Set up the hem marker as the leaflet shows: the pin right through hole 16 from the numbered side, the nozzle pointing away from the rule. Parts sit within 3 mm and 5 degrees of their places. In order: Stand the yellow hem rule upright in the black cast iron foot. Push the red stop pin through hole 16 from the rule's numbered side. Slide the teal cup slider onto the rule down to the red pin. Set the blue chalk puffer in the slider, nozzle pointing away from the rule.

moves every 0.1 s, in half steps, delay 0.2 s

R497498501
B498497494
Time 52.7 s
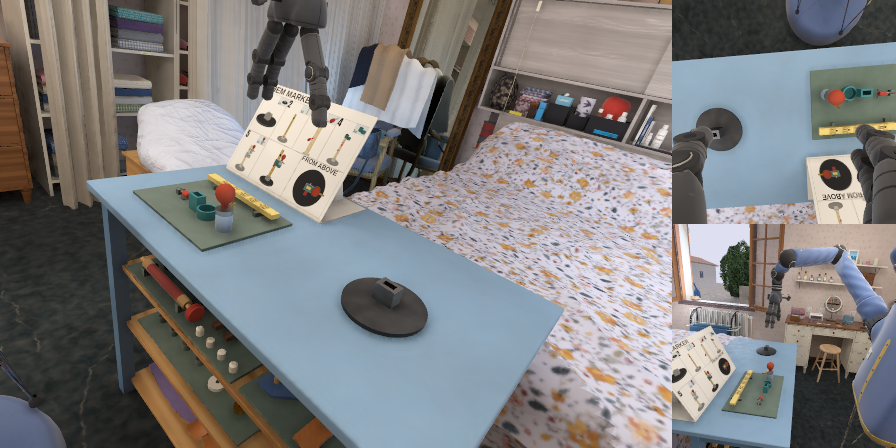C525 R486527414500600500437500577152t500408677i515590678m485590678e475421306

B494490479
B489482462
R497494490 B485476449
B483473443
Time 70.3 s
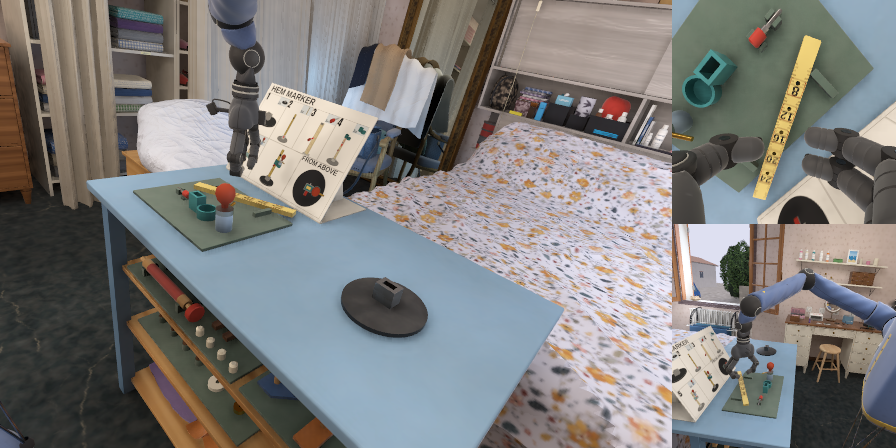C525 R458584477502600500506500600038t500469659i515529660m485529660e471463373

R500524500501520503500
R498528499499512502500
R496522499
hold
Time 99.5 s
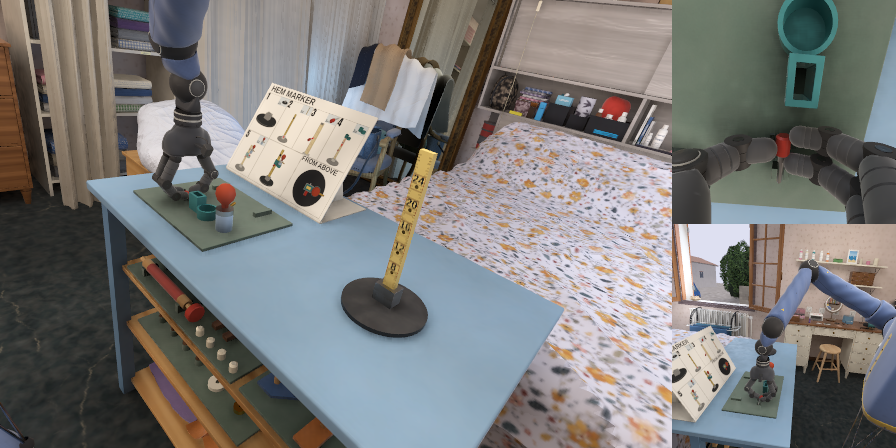C525 R427602467498600501434500425008t500482658i515514660m485511660e460453380

Ri500496499m500497499
hold
hold
R499494502
R499490502
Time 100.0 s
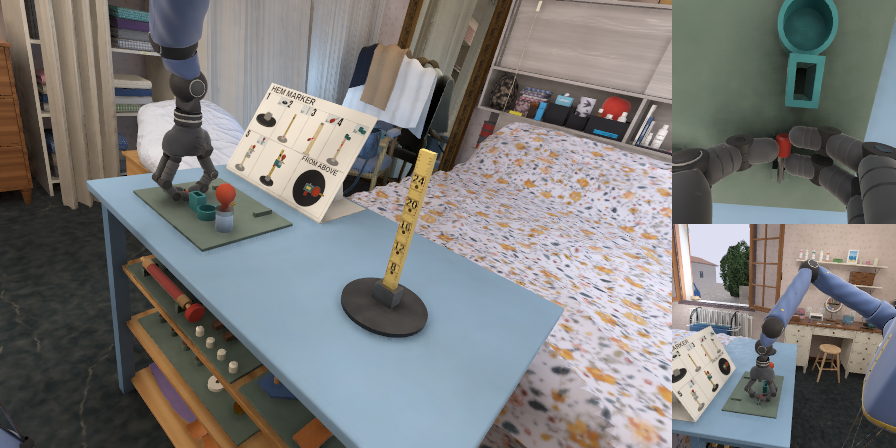C525 R427602467498600501434500425007t500483658i515514660m485511660e460453380

R498488499
R498484499
R498474499e496484494
R498466499e494480492
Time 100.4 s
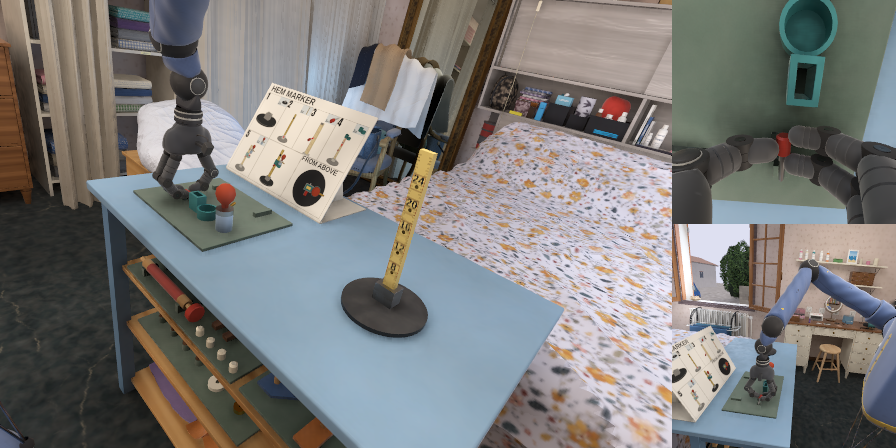C525 R428601467498600501434500425006t500483658i515514660m485511660e460452379

R498464499e495480490
R498466499e497484490
R498478499e498492495
hold
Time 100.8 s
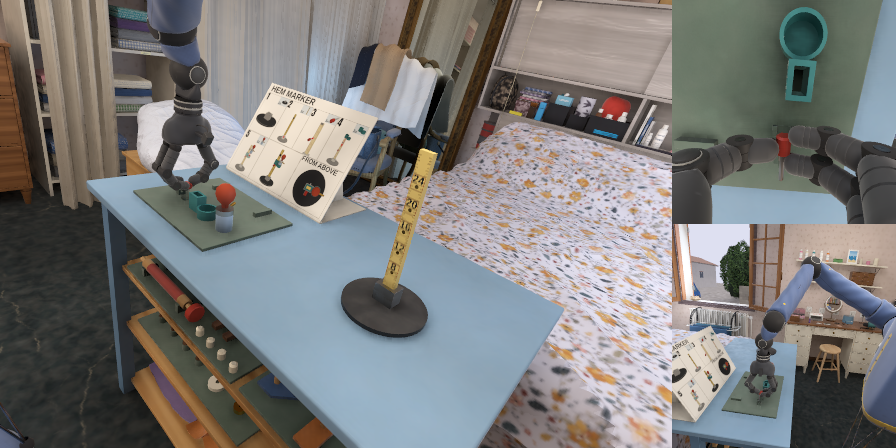C525 R428595467498600502434500425006t500483658i515514660m485511660e459448377

hold
hold
R504480495500502500500
R511460487500504500500t500504499i500496498
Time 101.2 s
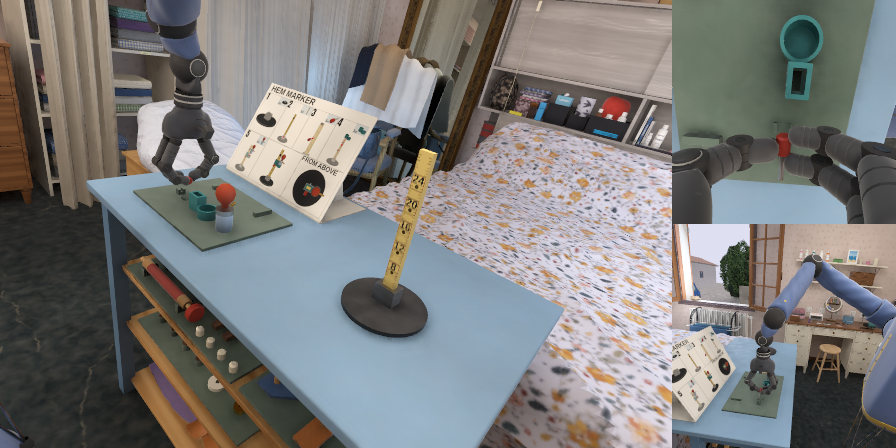C525 R428592467498600502434500425006t500483658i515514660m485511660e458446376

R525446469502512501500
R540442450502522501500t500504498e528468429
R555444438502530501500e535470417
R561448432500534500500e539476412
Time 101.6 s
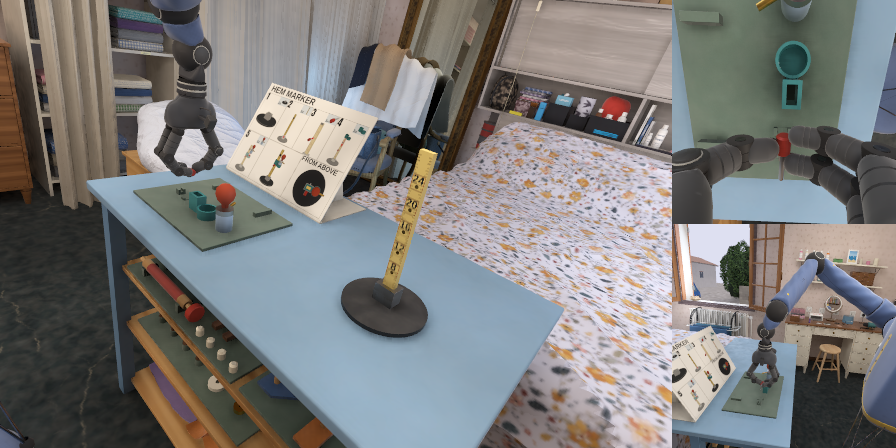C525 R432584462498600503429501429006t500484659i515514660m485511660e460442370

R564456429500536500500e539484410
R564462431502536501500e535486409
R565464427502536501500e532488407
R565466427500534500500e529492408
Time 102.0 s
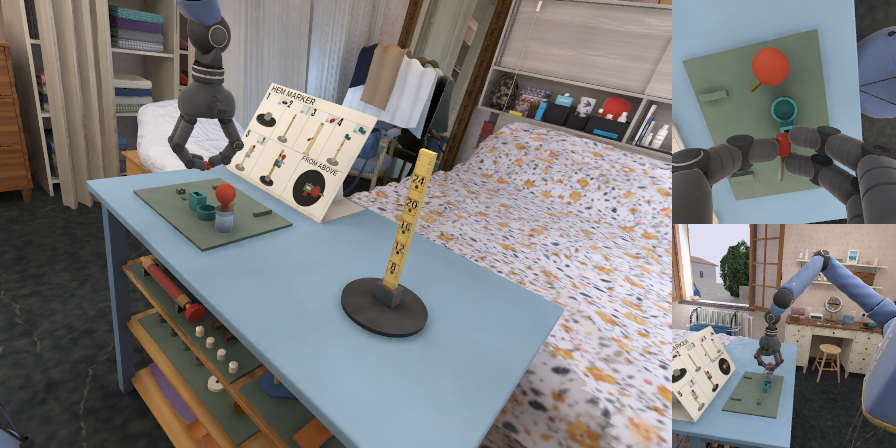C525 R445574447499600505414501450006t500484658i515514660m485511660e468436350

R566470430500534500500e525496414
R569472428500536500500e521496412
R569472428500536500500e520498412
R569474428500534500500e516502415
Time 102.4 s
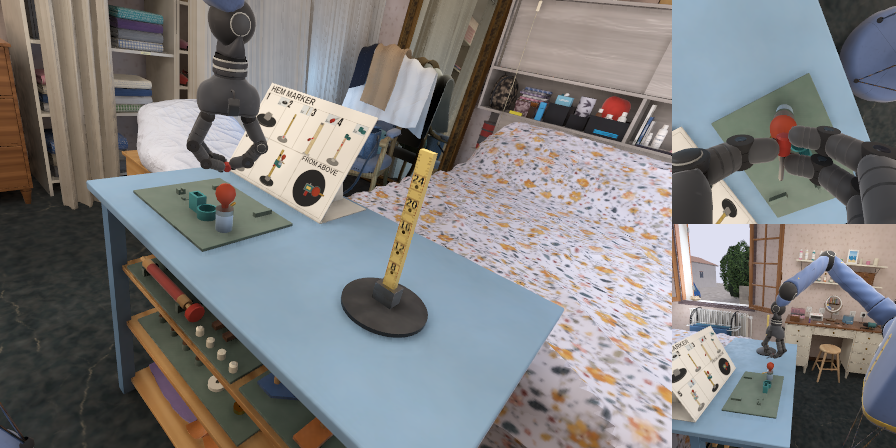C525 R460567431500600507403502475006t500484658i515514660m485511660e474433329

R569476428500534500500e514502414
R571478427500536500500e512504415
R570480431501536498500e510506421
R573482430501536498500e508510420
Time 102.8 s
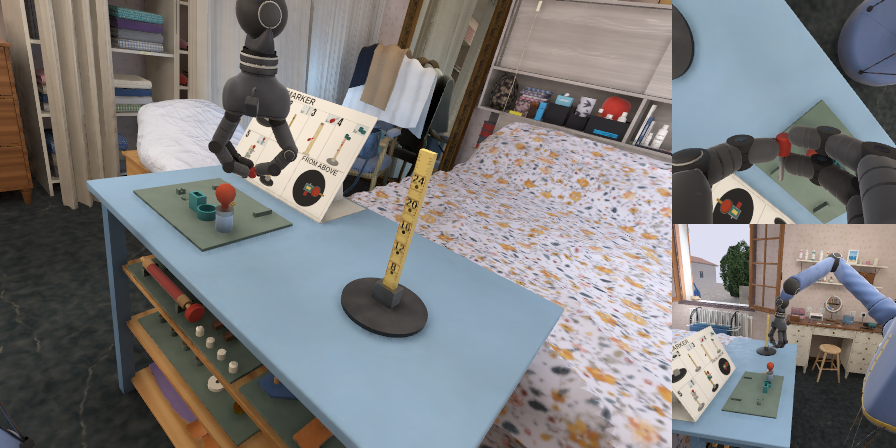C525 R478561413501600508400501504006t500484658i515514660m485511660e478433304

R574484430500534500500e507512424
R574486432502534501500e505512430
R576488433501536498500
R578490433501536498500i500495497
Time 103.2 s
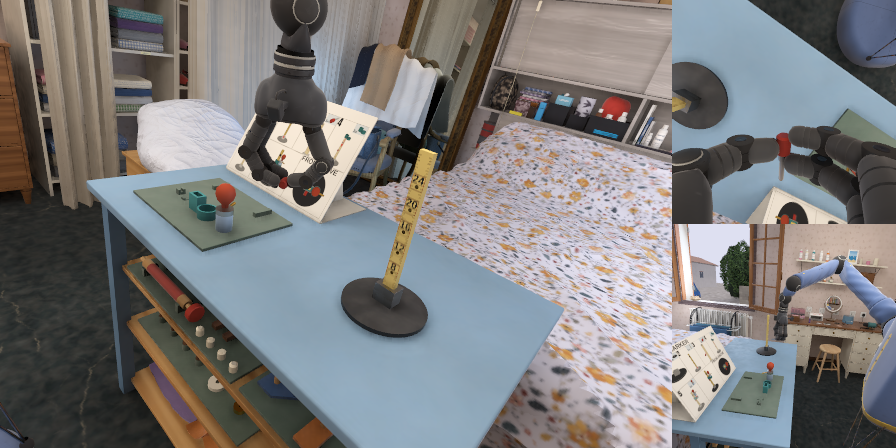C525 R492558400503600509404500527006t500484658i515514660m485511660e479434291

R579494436501536498500
R580498439500534500500
R581504447500532500500e521548456
R582514456501530498500
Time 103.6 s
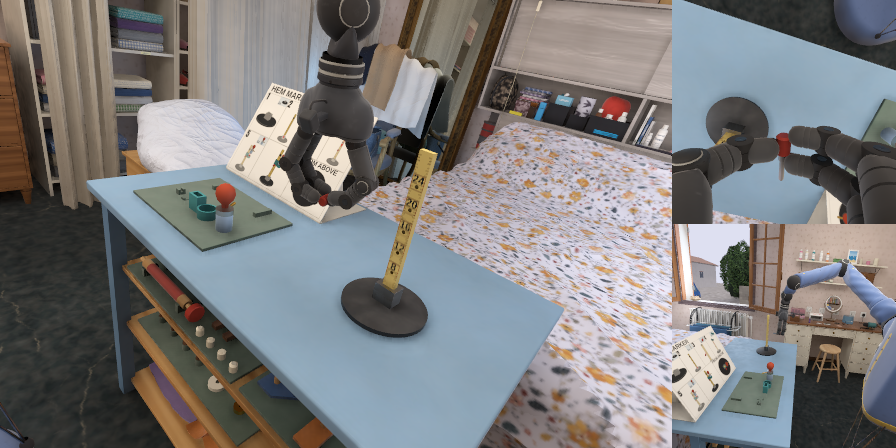C525 R510557385506599509415500552006t500484658i515514660m485511660e480438277

R575526473501520498500
R560530491
R539524509499502497500
R522514516
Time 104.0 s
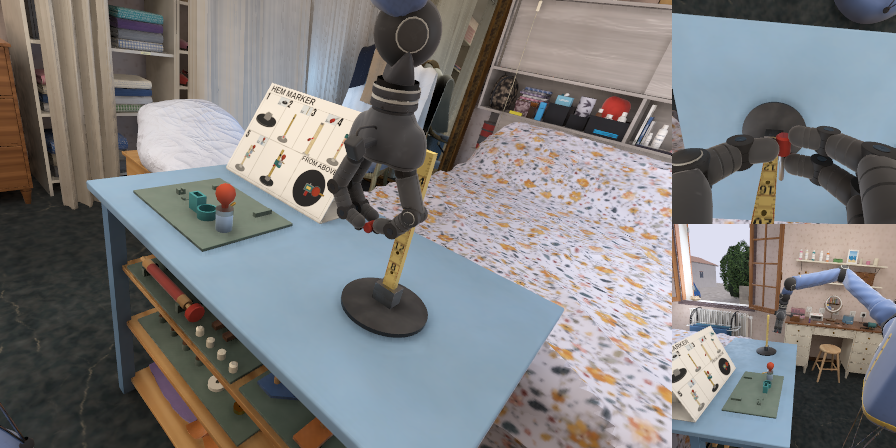C525 R528562377506599509426499567006t500484658i515514660m485511660e484447270

R509504511
hold
hold
hold
